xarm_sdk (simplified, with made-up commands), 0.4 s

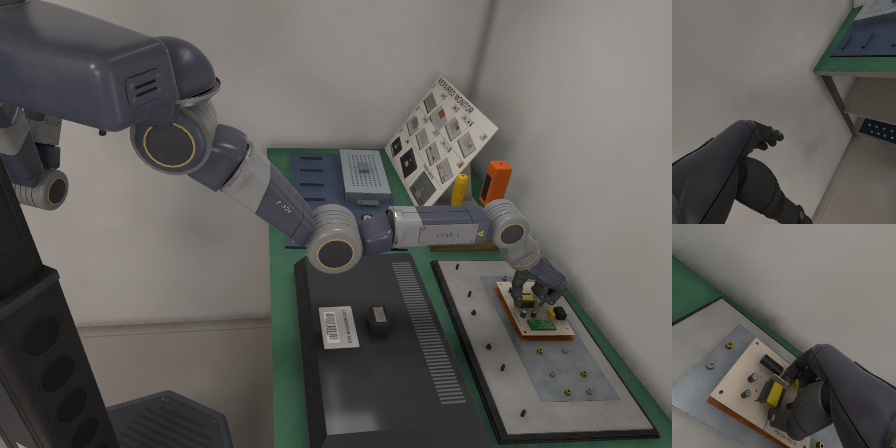R 400 -781 50, 0 -4 -100, 46 -88 4, 19, tips 15 23 124, 16 70 125, 6 45 62, -10 43 56, -22 42 51. L 418 252 202, 0 0 -100, -100 0 0, 96, tips 15 12 123, 21 -106 124, 4 -106 125, -13 -107 122, -28 -104 102. Base. Camera -393 -624 689, 77 27 -57, 38 -92 7
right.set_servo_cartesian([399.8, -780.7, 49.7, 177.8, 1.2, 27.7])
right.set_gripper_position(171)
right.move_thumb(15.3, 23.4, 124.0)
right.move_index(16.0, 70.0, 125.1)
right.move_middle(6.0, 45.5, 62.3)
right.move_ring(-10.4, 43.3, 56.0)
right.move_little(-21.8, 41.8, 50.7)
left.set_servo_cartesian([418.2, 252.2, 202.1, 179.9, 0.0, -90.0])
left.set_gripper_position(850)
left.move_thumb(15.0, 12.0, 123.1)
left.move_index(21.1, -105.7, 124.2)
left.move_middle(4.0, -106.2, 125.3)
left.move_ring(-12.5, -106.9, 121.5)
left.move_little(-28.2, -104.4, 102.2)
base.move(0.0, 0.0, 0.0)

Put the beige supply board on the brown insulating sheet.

right.set_servo_cartesian([399.1, -780.1, 43.0, 177.9, 1.2, 27.6])
right.set_gripper_position(35)
right.move_thumb(17.4, 45.6, 117.8)
right.move_index(17.7, 48.6, 118.4)
right.move_middle(6.1, 45.6, 62.3)
right.move_ring(-10.7, 43.6, 55.9)
right.move_little(-21.4, 41.8, 50.6)
left.set_servo_cartesian([418.2, 252.3, 202.1, 179.9, 0.0, -90.0])
base.move(-0.1, 0.0, 0.0)
